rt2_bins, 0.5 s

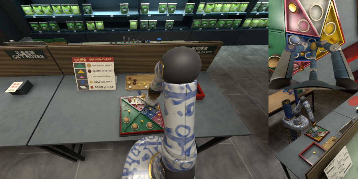R 461 11 57, 21 0 -98, 49 -87 11, 17, tips 0 -16 146, 15 8 146, -14 8 146. Base. Camera 18 147 750, 65 -3 -76, -5 -100 0

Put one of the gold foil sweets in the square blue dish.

0 127 128 124 128 128 128 250 128 128 128 128 128 128 128 128 128 128 128 128
